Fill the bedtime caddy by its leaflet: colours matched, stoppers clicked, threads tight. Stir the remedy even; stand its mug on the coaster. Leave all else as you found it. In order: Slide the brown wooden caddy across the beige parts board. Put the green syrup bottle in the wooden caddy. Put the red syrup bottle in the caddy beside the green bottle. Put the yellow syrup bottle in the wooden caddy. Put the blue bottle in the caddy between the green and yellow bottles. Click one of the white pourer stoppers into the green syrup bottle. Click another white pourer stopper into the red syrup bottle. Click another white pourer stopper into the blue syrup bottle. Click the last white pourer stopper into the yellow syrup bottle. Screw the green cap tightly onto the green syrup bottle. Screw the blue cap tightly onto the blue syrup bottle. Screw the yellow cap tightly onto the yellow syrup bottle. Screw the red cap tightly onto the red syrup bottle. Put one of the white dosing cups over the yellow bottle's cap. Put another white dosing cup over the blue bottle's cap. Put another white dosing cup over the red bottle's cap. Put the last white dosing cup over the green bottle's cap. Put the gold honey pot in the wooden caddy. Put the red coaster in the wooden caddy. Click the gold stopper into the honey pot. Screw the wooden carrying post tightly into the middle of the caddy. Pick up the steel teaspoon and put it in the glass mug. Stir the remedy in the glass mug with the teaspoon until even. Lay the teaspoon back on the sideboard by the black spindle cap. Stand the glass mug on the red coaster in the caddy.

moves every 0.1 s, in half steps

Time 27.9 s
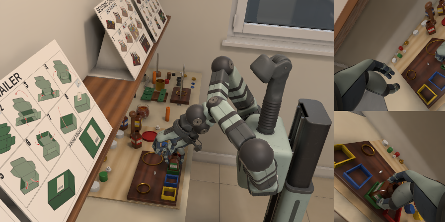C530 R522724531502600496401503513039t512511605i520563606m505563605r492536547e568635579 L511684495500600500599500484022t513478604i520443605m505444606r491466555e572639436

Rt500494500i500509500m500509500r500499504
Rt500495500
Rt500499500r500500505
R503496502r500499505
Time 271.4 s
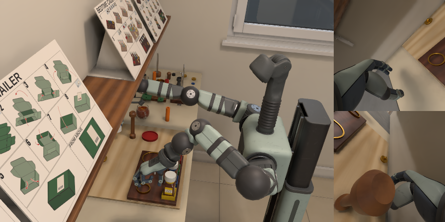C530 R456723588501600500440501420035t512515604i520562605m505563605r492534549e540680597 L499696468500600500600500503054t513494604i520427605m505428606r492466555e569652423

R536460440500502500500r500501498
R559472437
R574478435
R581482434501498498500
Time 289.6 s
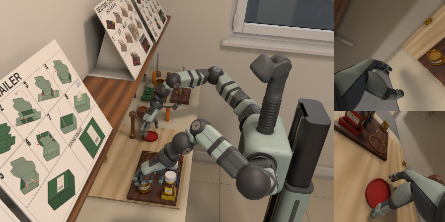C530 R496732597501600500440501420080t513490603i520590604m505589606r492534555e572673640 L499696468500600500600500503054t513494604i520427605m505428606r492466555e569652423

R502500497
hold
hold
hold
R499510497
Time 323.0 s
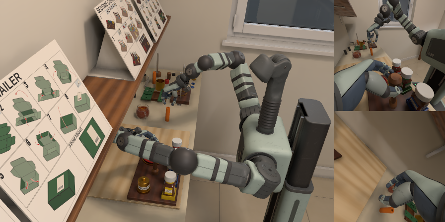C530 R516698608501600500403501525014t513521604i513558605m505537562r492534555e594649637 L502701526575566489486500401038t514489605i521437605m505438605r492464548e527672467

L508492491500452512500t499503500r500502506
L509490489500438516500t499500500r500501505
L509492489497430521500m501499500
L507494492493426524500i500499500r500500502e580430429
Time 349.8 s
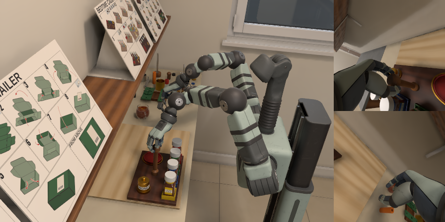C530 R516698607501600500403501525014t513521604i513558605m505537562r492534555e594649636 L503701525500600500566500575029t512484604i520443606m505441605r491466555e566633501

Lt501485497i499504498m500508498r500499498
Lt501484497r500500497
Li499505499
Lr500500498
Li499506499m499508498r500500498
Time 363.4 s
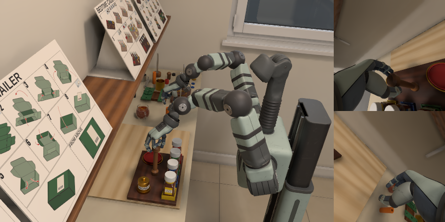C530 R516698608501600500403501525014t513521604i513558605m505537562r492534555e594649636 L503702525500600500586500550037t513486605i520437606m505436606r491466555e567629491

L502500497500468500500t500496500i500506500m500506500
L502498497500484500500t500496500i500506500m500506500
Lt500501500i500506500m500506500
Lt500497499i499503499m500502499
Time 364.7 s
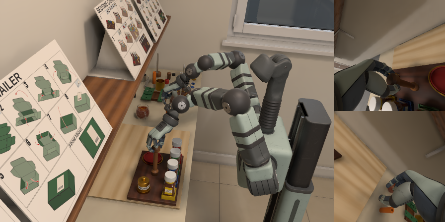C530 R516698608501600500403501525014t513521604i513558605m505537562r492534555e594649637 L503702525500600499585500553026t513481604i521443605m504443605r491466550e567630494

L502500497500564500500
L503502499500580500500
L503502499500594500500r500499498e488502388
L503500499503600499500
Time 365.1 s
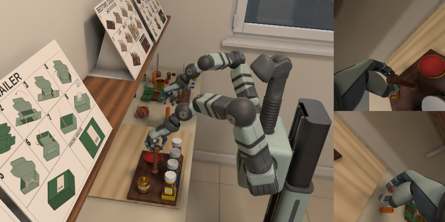C530 R516698607501600500403501525014t513521604i513558605m505537562r492534555e594649636 L503702525500600499600500492025t513481604i521443605m504443605r491465548e566628474

L503500499503600499500
L504500498500600500500
L504500498499600502500
L503500499500600500500
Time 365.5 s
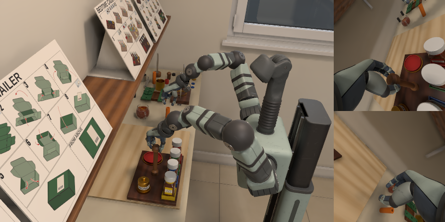C530 R516698607501600500403501525014t513521604i513558605m505537562r492534555e594649637 L503701525499600499568500426025t514481604i521443605m504443605r491464547e562635452

L503500499500600500500
L504500498502592501500
L504500498502578501500t497473491i497516495m502513495r500499500
L504500498500560500500
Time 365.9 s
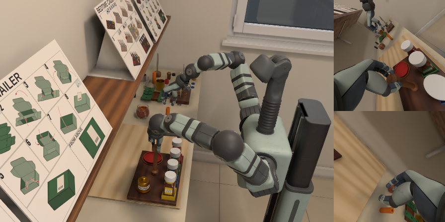C530 R516698608501600500403501525014t513521604i513558605m505537562r492534555e594649637 L504701525500600500511500401024t520480604i520443605m504443605r491464547e555641448

L501500498500538500500t492474491
L502500497500520500500
L502500497t490474490i498515495
L502500497500502500500
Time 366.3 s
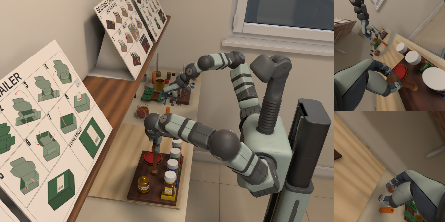C530 R516698608501600500403501525014t513521604i513558605m505537562r492534555e594649637 L504701525500600500498500400024t520480604i520443605m505443605r491463547e552642450

Lt489474490
Lt493476492i499514496m500512495
L501500498500492500500t495489497i499506498m500506498
L501500498500480500500t501500500i499500500m500501500
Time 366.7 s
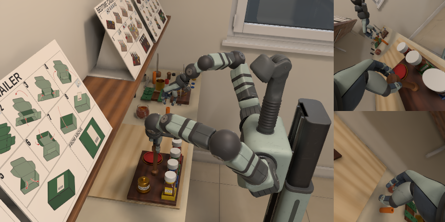C530 R516698608501600500403501525014t513521604i513558605m505537562r492534555e594649637 L504701525500600500503500400025t519481604i520443605m504442606r491463547e553642450

L501498498500476500500t500501500i499499500m500499500
L501498498500476500500t501500500i500499500
L501498498500482500500t501500500i500499500
Lt500501500i500498500m500499500
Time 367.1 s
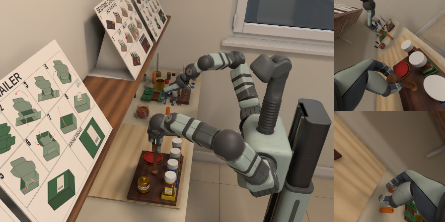C530 R516698607501600500403501525014t513521604i513558605m505537562r492534555e594649636 L504701525500600500518500402029t520482604i520441606m504440606r491463547e555641448

Lt499505500i500495500m500495500r500501501
Lt496507500i500491500m501491499r500501504
Lt495507500m501491499r500501504
Lt495504500m501495500r500501505
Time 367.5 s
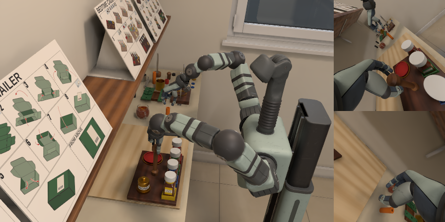C530 R516698607501600500403501525014t513521604i513558605m505537562r492534555e594649636 L503701525500600500518500402044t516489605i520432606m505431605r491465551e555641448

Lt496502500m500499500r500501504
Lr500501504
hold
L502498501
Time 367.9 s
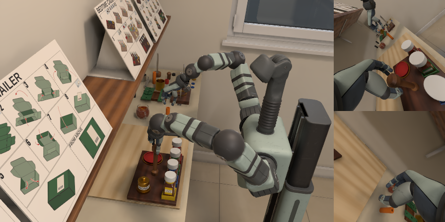C530 R516698607501600500403501525014t513521604i513558605m505537562r492534555e594649636 L504701525500600500518500402046t513490604i520431606m505431605r491466555e555641448

hold
hold
hold
R504490500 L503490499
R510478503 L505480499
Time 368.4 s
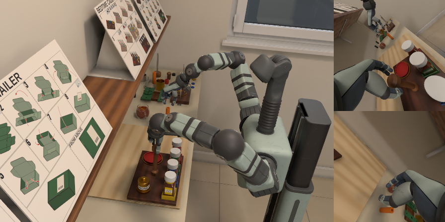C530 R516697608501600500403501525014t513521604i513558605m505537562r492534555e594649636 L503701525500600500518500402046t513490604i520431606m505431605r491466555e555641449

R515462507e520482491 L511466497e508496495
R521450508e527476486 L517456494
R521446508 L522456487
R518454509 L524464484
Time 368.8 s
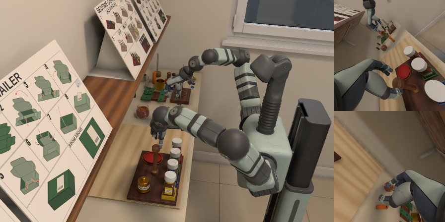C530 R519688609501600500403501525014t513521604i513558605m505537562r492534555e599646635 L507692524500600500518500402046t513490604i520431606m505431605r491466555e559639447

R512466507 L519476488
R509478505 L514486492
R506490501
hold
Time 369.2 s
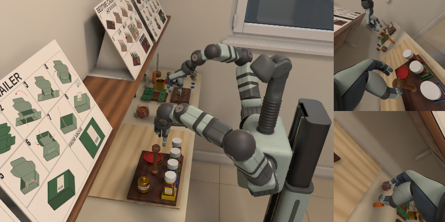C530 R521683611501600500403501525014t513521604i513558605m505537562r492534555e601644634 L509689522500600500518500402046t513490604i520431606m505431605r491466555e562638445

hold
hold
B500496500
B500488500
B500480500
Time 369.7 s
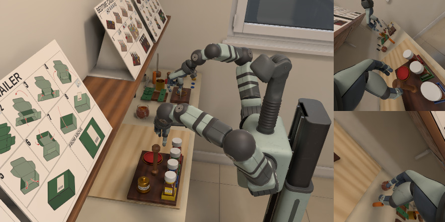C530 R521682612501600501403501525014t513521604i513558605m505537562r492534555e601644636 L509689524500600500518500402046t513490604i520431606m505431605r491466555e562638447

B500472500
B500464500
L502498504 B500457501
B501450501
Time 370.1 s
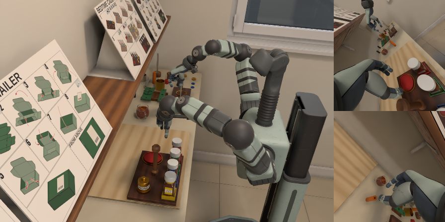C530 R523683627501600501403501525014t513521604i513558605m505537562r492534555e603644650 L512689539500600500518500402046t513490604i520431606m505431605r491466555e564638462

B501444501
B500440500
B500437500
B500434500
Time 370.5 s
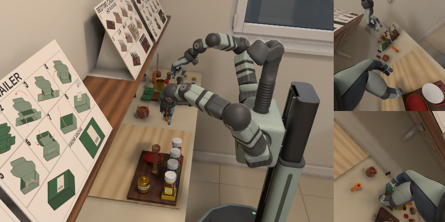C530 R526683653501600501403501525014t513521604i513558605m505537562r492534555e606644676 L515689565500600500518500402046t513490604i520431606m505431605r491466555e567638487

B500433501
B500431501
B501431501
B501432500
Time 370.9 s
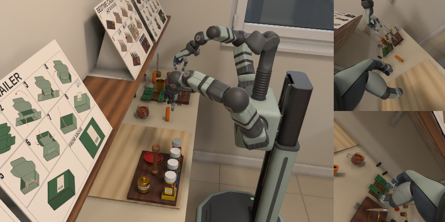C530 R530683682501600500403501524014t513521604i513558605m505537562r492534555e610644705 L519689594500600500518500402046t513490604i520431606m505431605r491466555e571638517

B500435500
B500439501
B500444501
B500449500
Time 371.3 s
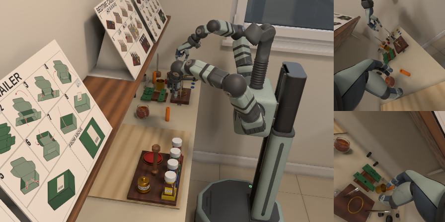C530 R533683709501600500403501524014t513521604i513558605m505537562r492534555e613644732 L522689621500600500518500402046t513490604i520431606m505431605r491466555e575638543

B500455500
B501462501
B500470501
B500477500
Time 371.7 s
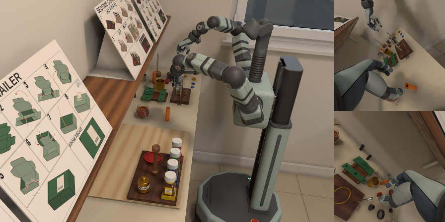C530 R535683726501600500403501524014t513521604i513558605m505537562r492534555e615644749 L524689638500600500519500402046t513490604i520431606m505431605r491466555e577638560

B500485500
hold
hold
hold
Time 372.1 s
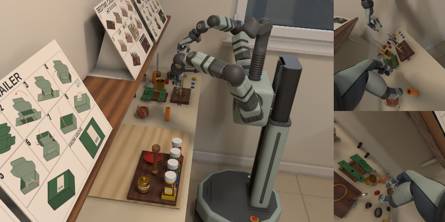C530 R536683729501600500403501524014t513521604i513558605m505537562r492534555e615644753 L525689641500600500519500402046t513490604i520431606m505431605r491466555e578638564

hold
hold
hold
hold
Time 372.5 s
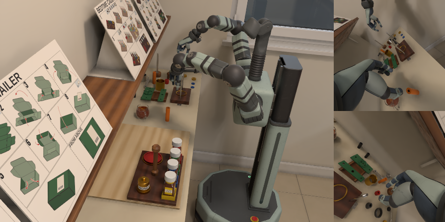C530 R536683729501600500403501524014t513521604i513558605m505537562r492534555e616644753 L525689641500600500519500402046t513490604i520431606m505431605r491466555e578638564

hold
hold
Rt500497501i500504501
Rt499489502i499513502
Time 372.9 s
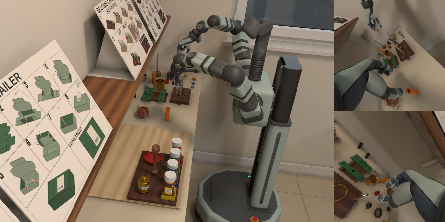C530 R536683729501600500403501524015t513520605i513559606m505537562r492534555e616644753 L525689641500600500519500402046t513490604i520431606m505431605r491466555e578638564

Rt500480501i500523500
Rt500477499i500524498
Rt501482498i501517497
Rt500487498
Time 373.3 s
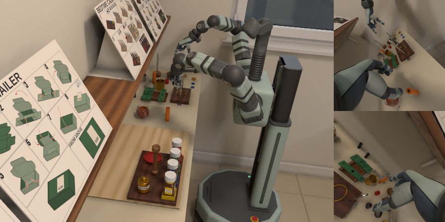C530 R536683729501600500403501524052t513496605i513586605m505537562r492534555e616644753 L525689641500600500519500402046t513490604i520431606m505431605r491466555e578638564

Ri500503499
hold
Rt500502500i500499500
R500506507500504500500t500506501i500495501
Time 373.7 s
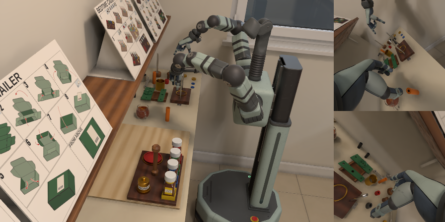C530 R536683729501600500403501524057t513492604i513586605m505537562r492534555e615644753 L525689641500600500519500402046t513490604i520431606m505431605r491466555e578638564

R497514517501510498500t500508499i500493500
R495524527504516498500t500509495i500492495e498498496
R495532536504520498500t500510490i500491490e499496495
R492534540504522498500t500511488i500492487
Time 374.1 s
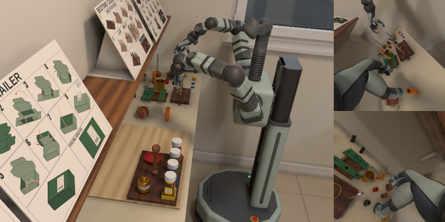C530 R535688735503600502406502535040t513503599i513575601m505537562r492534555e615644752 L525689641500600500519500402046t513490604i520431606m505431605r491466555e578638564

R493536543504522498500t500511491i500492491e489500498
R492538544504524498500t501510495i501491495e490496494
R492538544504524498500t501510498i501490498e485498493
R490538543504522498500t500505500i500495500e481500496
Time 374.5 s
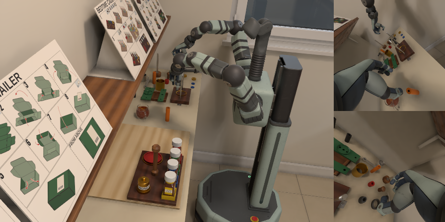C530 R533696745505600504414503550021t514516591i514563591m505537562r492534555e613644752 L525689641500600500519500402046t513490604i520431606m505431605r491466555e578638564

R490538543504522498500t500502500i500495500e480494490
R490536543504524498500i501496500e478494489
R493538543504524498500
R493536543504522498500t500502500i500498500
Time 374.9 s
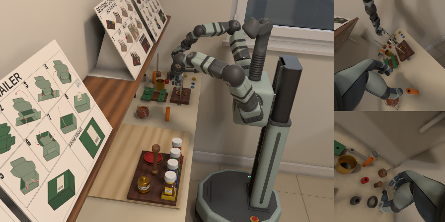C530 R530705754508600505424503565016t514518591i514558591m505537562r492534555e608643750 L525689641500600500519500402046t513490604i520431606m505431605r491466555e578638564

R492538544502522497500t500501500e469504493
R490536543504522498500t500503499i500497499e467498485
R491536542504524498500t500502500i500499500e464504486
R494538541504524498500t500501500i500498500
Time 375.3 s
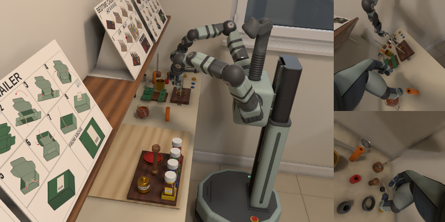C530 R528714765512599505438504578013t514521590i514556591m505537562r492534555e599645748 L525689641500600500519500402046t513490604i520431606m505431605r491466555e578638564

R493538543504522498500t501501500i500501500
R490536543504522498500i500501500
R492538544504522498500t500501500
R491536542504522498500
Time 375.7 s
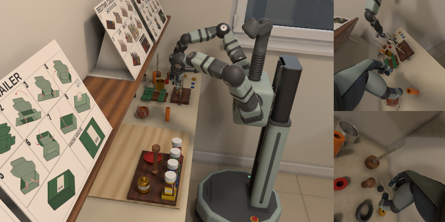C530 R526722774515599505450503587012t515522590i514557591m505537562r492534555e593648747 L525689641500600500519500402046t513490604i520431606m505431605r491466555e578638564

R491536542504522498500
R491538542504522498500
R491538542504522498500
R492538540504522498500
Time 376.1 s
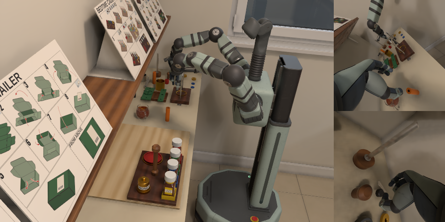C530 R524730783518598505466502594012t514522590i514557591m505537562r492534555e583655745 L525689641500600500519500402046t513490604i520431606m505431605r491466555e578638564

R492534537504520498500
R494526529503516499500
R497516517502510501500
R500506507502506501500
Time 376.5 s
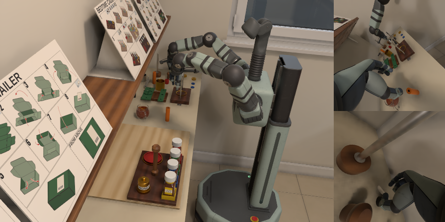C530 R523736790520598504478500597012t514522590i514557591m505537562r492534555e576662744 L525689641500600500519500402046t513490604i520431606m505431605r491466555e578638564

hold
hold
hold
hold
R503508499500498500500
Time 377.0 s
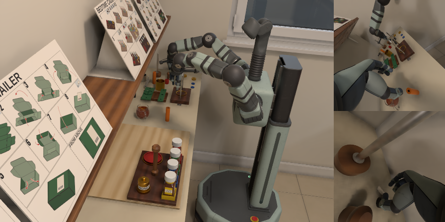C530 R523737790520598505479500598012t514522590i514557591m505537562r492534555e575662744 L525689641500600500519500402046t513490604i520431606m505431605r491466555e578638564

R503518502
R503524502498498499500
R503524502
R503520499
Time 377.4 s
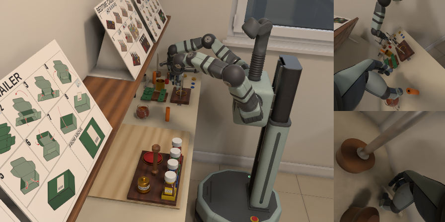C530 R523742791521598504477501597012t514522590i514557591m505537562r492534555e575665745 L525689641500600500519500402046t513490604i520431606m505431605r491466555e578638564

R501514498
R501506498
hold
hold
Rt500502500i500499501
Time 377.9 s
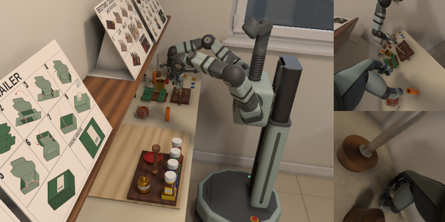C530 R523743791520598504477500597011t514522590i514556591m505537562r492534555e575665745 L525689641500600500519500402046t513490604i520431606m505431605r491466555e578638564

Rt500505500i500496501
hold
Ri500496501
Ri500496501
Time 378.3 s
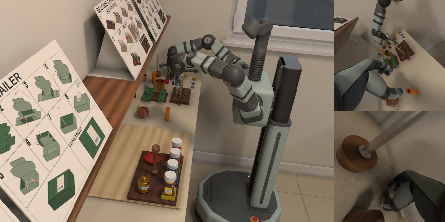C530 R523743791520598505477500597005t514527590i515553591m505537562r492534555e575665745 L525689641500600500519500402046t513490604i520431606m505431605r491466555e578638564

Rt500501500i500496501
Rt500502500i500495500
Ri500495500
Rt500503500i500496500
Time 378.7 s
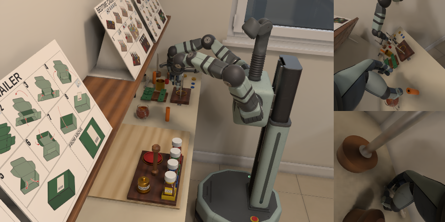C530 R523743791520598505477500597001t514528591i515548591m505537562r492534555e575665745 L525689641500600500519500402046t513490604i520431606m505431605r491466555e578638564

Rt500499500i500500501
R504504498t501501499i501498499m500500499r500500499
Rt501503498i501497498m500500497r500500497
hold
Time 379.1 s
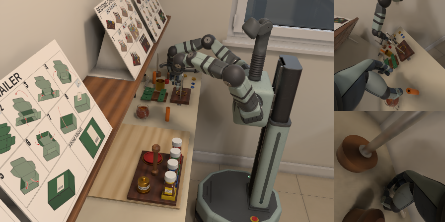C530 R523743791520598504477500597001t515528590i516548591m505537560r492534553e575665745 L525689641500600500519500402046t513490604i520431606m505431605r491466555e578638564

Ri500496499m500500497
R502500497m500500497r500500498
Rr500500498
hold
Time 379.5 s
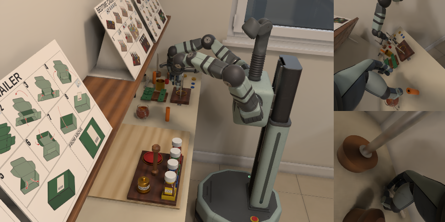C530 R523743791520598504477500597001t514528590i515548591m505537557r492534551e575665745 L525689641500600500519500402046t513490604i520431606m505431605r491466555e578638564

R504498498t501504498m500500498r500501498
hold
R503498499
R501498498
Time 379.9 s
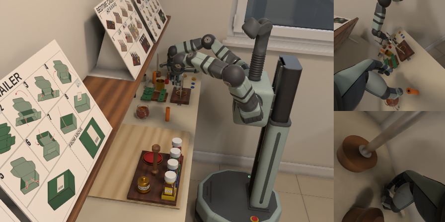C530 R523743791520598504477501597000t515529590i516546590m505537555r492535549e575665745 L525689641500600500519500402046t513490604i520431606m505431605r491466555e578638564

R501494498t500504499m500501499r500501499
R501488498t500504499i500498500
R503480499
R503478499t500502500i500498500
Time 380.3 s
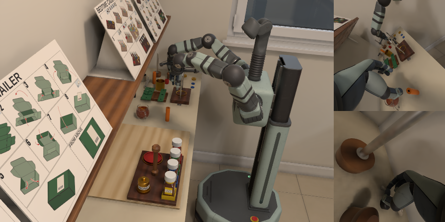C530 R523740791520598504477501597000t515532589i516544590m505538554r492536548e575664745 L525689641500600500519500402046t513490604i520431606m505431605r491466555e578638564

R503478499t500500502i500499502m500499508r500498507
R503480499t500503501i500499501
hold
Rt500502500
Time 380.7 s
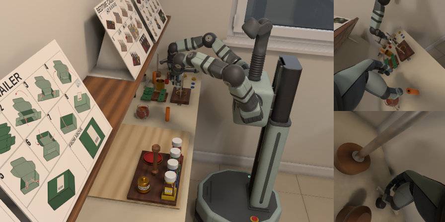C530 R523737791520598504477501597000t515534591i516544592m505536562r492534555e576662744 L525689641500600500519500402046t513490604i520431606m505431605r491466555e578638564

R501498498t500501499i500497498m500500499r500501500
Rt500501499m500500498r500500498
Rm500500497
R501500498500498500500t500501499i500499499m500500499
R501502498500496500500t500496500i499505500m500500501
R501504498t500491501i499512501r500500502
